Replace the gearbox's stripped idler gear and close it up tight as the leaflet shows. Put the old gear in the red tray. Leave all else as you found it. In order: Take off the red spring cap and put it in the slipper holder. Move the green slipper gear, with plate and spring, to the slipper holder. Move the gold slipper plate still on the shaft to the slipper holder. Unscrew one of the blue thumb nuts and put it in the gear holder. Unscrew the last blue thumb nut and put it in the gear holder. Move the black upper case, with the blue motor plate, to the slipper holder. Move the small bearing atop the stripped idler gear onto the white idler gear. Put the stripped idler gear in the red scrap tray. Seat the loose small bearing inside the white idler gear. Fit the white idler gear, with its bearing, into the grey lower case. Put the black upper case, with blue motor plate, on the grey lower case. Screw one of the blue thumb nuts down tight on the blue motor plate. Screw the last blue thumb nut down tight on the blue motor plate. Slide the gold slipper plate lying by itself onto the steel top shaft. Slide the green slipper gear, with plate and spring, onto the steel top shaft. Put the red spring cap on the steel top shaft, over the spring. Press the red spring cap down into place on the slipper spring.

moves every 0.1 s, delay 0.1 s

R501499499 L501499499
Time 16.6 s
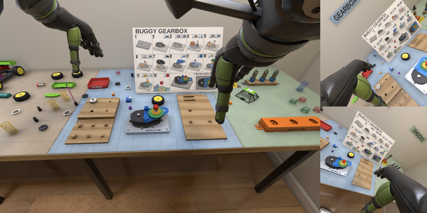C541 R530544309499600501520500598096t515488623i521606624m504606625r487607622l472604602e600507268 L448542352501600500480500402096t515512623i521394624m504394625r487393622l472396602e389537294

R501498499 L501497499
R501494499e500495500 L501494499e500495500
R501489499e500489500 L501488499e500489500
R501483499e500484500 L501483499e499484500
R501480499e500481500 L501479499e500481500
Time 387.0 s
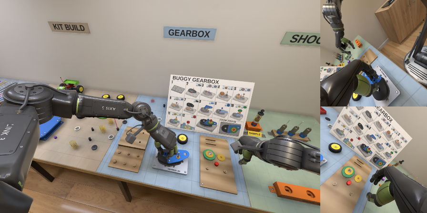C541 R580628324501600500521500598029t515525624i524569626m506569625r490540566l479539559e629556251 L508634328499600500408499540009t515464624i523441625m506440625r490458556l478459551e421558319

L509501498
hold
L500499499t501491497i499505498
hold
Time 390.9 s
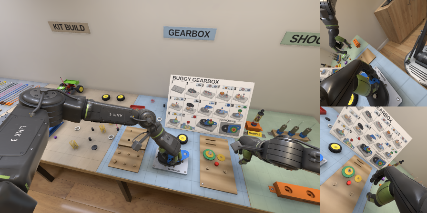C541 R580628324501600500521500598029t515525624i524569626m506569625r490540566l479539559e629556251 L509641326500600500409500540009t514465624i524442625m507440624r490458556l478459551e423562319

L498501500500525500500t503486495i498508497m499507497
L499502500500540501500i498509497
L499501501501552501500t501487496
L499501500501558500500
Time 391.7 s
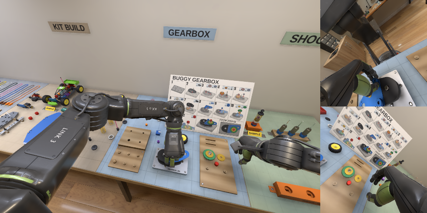C541 R580628324501600500521500598029t515525624i524569626m506569625r490540566l479539559e629556251 L510641327500600500526500597008t515464624i523442625m506441624r490458556l478459551e455567323

L499501499502559501500t500488496i499507497m501505498
L498501499502559500500t500488496i499506498m501504499
L498501498501559500500t500489497e520484496
L497502498501559501500
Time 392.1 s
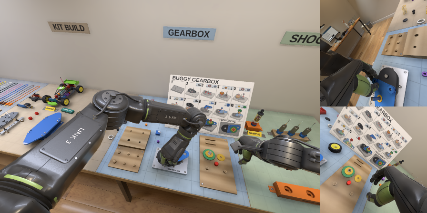C541 R580628324501600500521500598029t515525624i524569626m506569625r490540566l479539559e629556251 L509641327501600500585499553009t515466624i523443625m506441624r490458556l478459551e465565321

L497502498501559501500i499505498m500503499
L498502498501560500500t500489497i499503499m500501500
L498501498501560500500t500491497i500502499m500499500
L497501497500559500500t499493498i500502500e485487504
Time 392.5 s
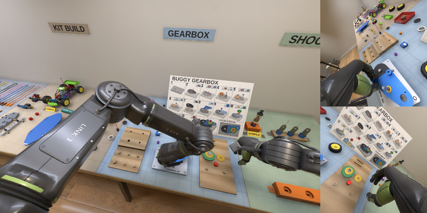C541 R580629324501600500521500598029t515525624i524569626m506569625r490540566l479539559e629556251 L509642327501600500595500469009t515466625i523443625m507441624r490458556l478459551e468558321

L496501497500559500500e473500506
Re500501500 L496501498500559500500t499490497i499504499m500502500e457514507
L497500498501559500500t499489497i499505498e452511506
L497500498501559499500t499490497
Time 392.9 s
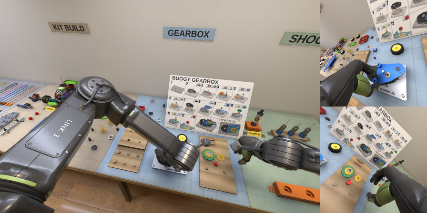C541 R580628324500600500521500598029t515525624i524569626m506569625r490540566l479539559e629556251 L509641327500600499538499408010t516466624i524442625m507441624r490458556l478459551e457556323

L497500497501557499500t498492497
L497500497501548499500t498493498i499504499m500501500
L497500497501535499500t498494498
L497500498500519500500t499492498i498506498m500503499e483498498
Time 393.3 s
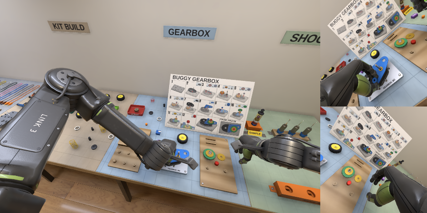C541 R580627324501600500521500598029t515525624i524569626m506569625r490540566l479539559e629555251 L510640327500600500465500406009t515465624i524441625m507440625r490458556l478459551e440550323

Lt499493498
Lt499494498
Lt498495498i499506498
Lm500502499
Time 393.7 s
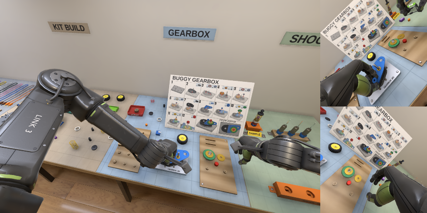C541 R580628324501600500521500598029t515525624i524569626m506569625r490540566l479539559e629556251 L509641327500600500455500411010t515465624i524440625m507440625r490458556l478459551e436551323

Lt499494498m500503499
Lt499491497i498508497m500504498
Lt499489497m500505498
Lt500492498i499506498m500504499
L498498498t500497500i500502500m500501500
L499496498500497500500t500501500i500499500m500499500
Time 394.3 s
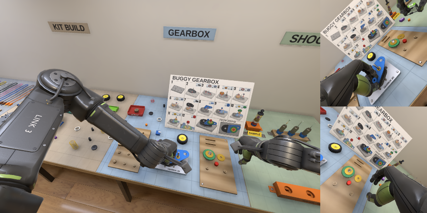C541 R580628324501600500521500598029t515525624i524569626m506569625r490540566l479539559e629556251 L509641327500600500455500410009t515464624i524441625m507440625r490458556l478459551e436551323

L499496498500487500500t500504500i500497500m500497500
L499498499499475500500t500506500i500495500m500495500
L500499500499460500500t500506500i499495500m500495500r500500503l500500503
L500499500500448500500i499496499m500497500r500501504l500501503
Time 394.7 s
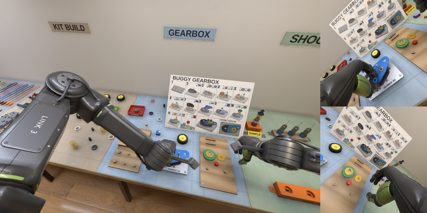C541 R580628324501600500521500598029t515525624i524569626m506569625r490540566l479539559e629556251 L509640327500600499481499402019t515469624i524436626m507435625r490458556l478459551e440552323

L500500500500443500500t500502500i500499500r500502507l501502506
L500500500499441500500t500501500
L499500500499441500500r500499503l500500503
L498500499499442501500r500500502l500500502e530509495
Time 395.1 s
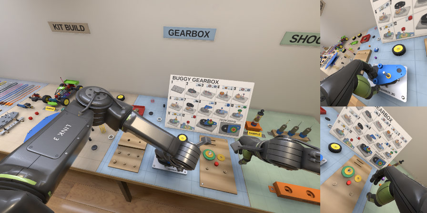C541 R580628324501600500521500598029t515525624i524569626m506569625r490540566l479539559e629556251 L510640327501600500561499420024t515472624i524433626m507433625r490459563l479461557e454563323

L499500499499442501500r500500502e531496495
L500498500500442501500e524491496
L500498500500442500500r500501501l501500501
L499499500500442500500
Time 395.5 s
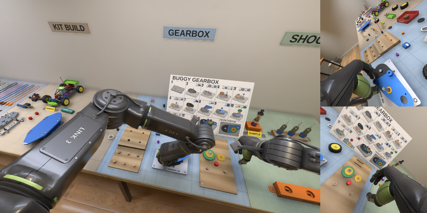C541 R580628324501600500521500598029t515525624i524569626m506569625r490540566l479539559e629555251 L510640327500600500600500494024t515472624i524434626m507433625r490459565l478461559e465564321

L498499501499442500500
L498499501499442500500
L499498500500442499500
L499498500500442499500
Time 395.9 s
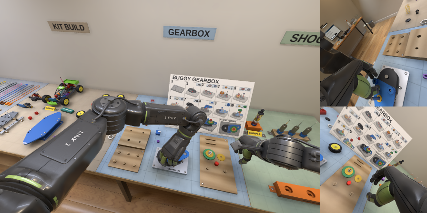C541 R580627324501600500521500598029t515525624i524569626m506569625r490540566l479539559e629555251 L510640327500600500569500573024t515472624i524434626m507433625r490460566l479461560e464570321

L498499500500443500500
L497499499499442500500
L497499498500442499500
L497500499500442499500
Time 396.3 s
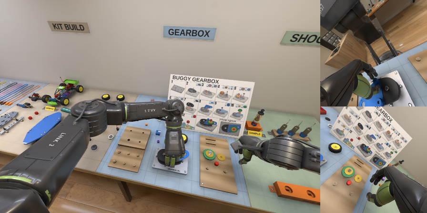C541 R580627324501600500521500598029t515525624i524569626m506569625r490540566l479539559e629555251 L509640327499600500480500598024t515472624i524434626m507433625r490460566l479461560e443574321

L498499498500442499500
L498499498500444499500
L498499497500454499500
L498499497500468498500
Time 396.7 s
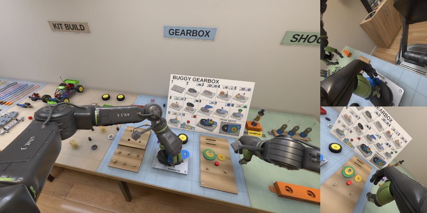C541 R580627324501600500521500598029t515525624i524569626m506569625r490540566l479539559e630555251 L509640327499600500419499559024t515472624i524434626m507433625r490460566l479461560e426574318

L500498498500483498500
L500499499500494499500
hold
hold
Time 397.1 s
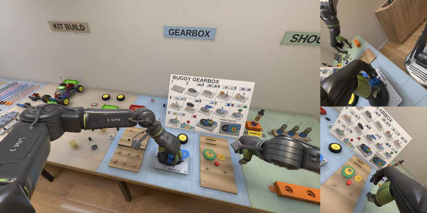C541 R580627324501600500521500598029t515525624i524569626m506569625r490540566l479539559e630555251 L509640326500600500408500539024t515472624i524434626m507433625r490460566l479461560e419573316

L499499499500501500500t500496500i500506500m499505500
L499499499500502500500
Lt500496500i500505499m500505500
L499499499501503500500t500501500m500501500
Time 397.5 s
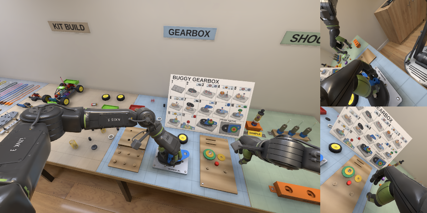C541 R580627324501600500521500598029t515525624i524569626m506569625r490540566l479539559e630555251 L509640326500600499409500541016t515469624i524438626m506437625r490460566l479461560e419573316

L499499499501513501500t500497499i499504499m500502499l500500499
L499499500500525501500t501491497i499506498m500505497r500500497l500500497
L500500500500540501500t502485495i498509497m500507496
L500499500501552500500t501488496m500507497r500500497l501500497
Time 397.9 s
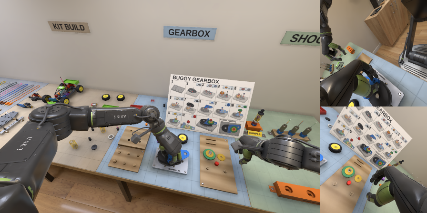C541 R580627324501600500521500598029t515525624i524569626m506569625r490540566l479539559e629555251 L509640326499600500423500564010t516464623i524440625m506439625r490460564l479461558e423574318

L500499500501557500500i498508498r500500497l501499498
L500498500501558500500l501499498
L500498500501558500500r500500497l500500498
L500499500501559501500l500500498
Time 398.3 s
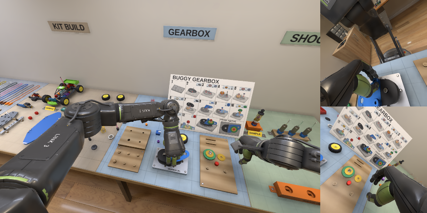C541 R580627324501600500521500598029t515525624i524569626m506569625r490540566l479539559e629555251 L510640327500600500496500600009t516464623i524441625m506439624r490460561l479460555e444575321

L499499499502558501500r500499497l500500498
L499499499502559500500
L499500499501558500500t501488496r500499498l500499498e529481498
L498500498501558500500t501490497i499506498m500505498r500499498
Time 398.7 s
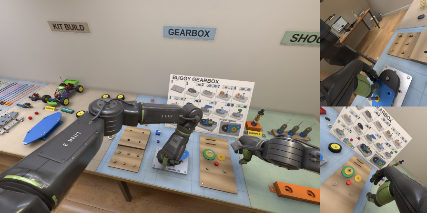C541 R580627324501600500521500598029t515525624i524569626m506569625r490540566l479539559e629555251 L510640327500600500580500560009t516465623i523442625m506440624r490459558l478460552e464569321

L498500498501559500500t501488496i499507497r500499499
L498500498501558500500r500498499l500499499e507482500
Re500501500 L497500498500558500500i499506498
L497500498500558500500
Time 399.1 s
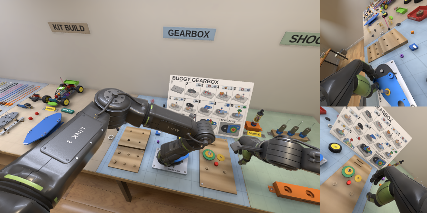C541 R580629324500600500521500598029t515525624i524569626m506569625r490540566l479539559e629556251 L510641327500600501599500488009t516465623i524442625m506441624r490458556l478458551e466564321

L497500498501557500500
L498499498501558500500e479485505
L498499498500558500500e466498506
Re500502501 L498499499500558500500e453507505
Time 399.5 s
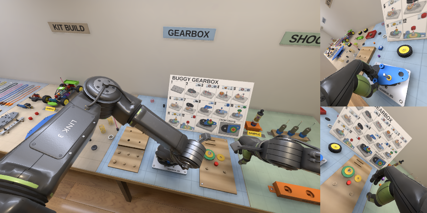C541 R580628324500600500521500598029t515525624i524569626m506569625r490540566l479539559e629556251 L509641327500600500556500417009t516465623i524442625m506441624r490457556l478458551e461556323

L498499499501558499500
L498499498501556499500
L498499498500545499500
L498499498500533499500t499488496
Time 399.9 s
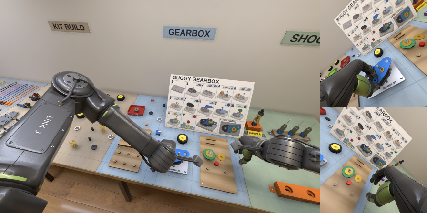C541 R580627324501600500521500598029t515525624i524569626m506569625r490540566l479539559e629556251 L510640326500600500470500405009t516464623i524441625m506440624r490457556l478458551e440551323

L498498499500518499500
hold
L499499499
hold
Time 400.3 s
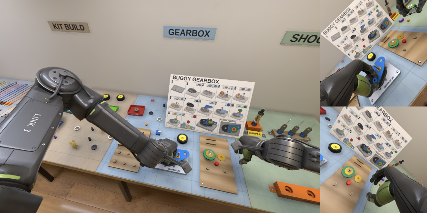C541 R580627324501600500521500598029t515525624i524569626m506569625r490540566l479539559e629556251 L509640326500600500455500411009t515463623i524441625m506439625r490457556l478458551e436549322

Lt500492497i499506498m500505498
Lt500497499i500502499m500502499
L499499500499497500500t500501500i500499500m500499500
L499499500499487500500t500503500i500497500m500497500
L499499500500474500500t500504500i500496500m500496500
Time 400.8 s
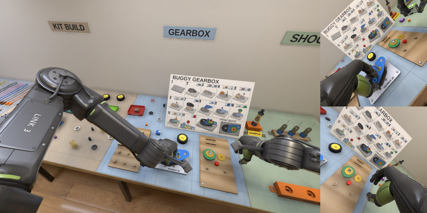C541 R580627324501600500521500598029t515525624i524569626m506569625r490540566l479539559e629556251 L510640326500600500457500410011t515464623i525440625m506438625r490457556l478458551e436550323

L500499500500460500500
L500500500499448500500
L499500500499443501500t500502500i499497500r500501502l500501502
L499500500500442501500t500502501r500500503l500502504
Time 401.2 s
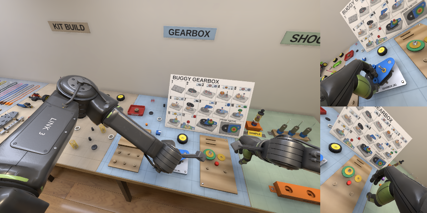C541 R580627324501600500521500598029t515525624i524569626m506569625r490540566l479539559e630556251 L510640327501600499511499401018t515468623i525436625m506434625r490457556l478458551e447557324

L499499500500442501500t500503501r500501503l500501503
L499500499499441500500t500503501r500502507l501501505e530514494
L499500499499442500500l501501504e529498495
L499499500500442500500l501501504e525493496
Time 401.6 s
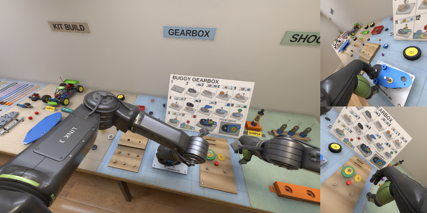C541 R580628324501600500521500598029t515525624i524569626m506569625r490540566l479539559e629556251 L509641326500600500583499444022t515471624i524433625m506434625r490459561l478460555e460566322

L499499500500442500500r500500502
L499498501499442500500m500499500e504510498
L499499500499442500500l500500501
L499498500500442500500
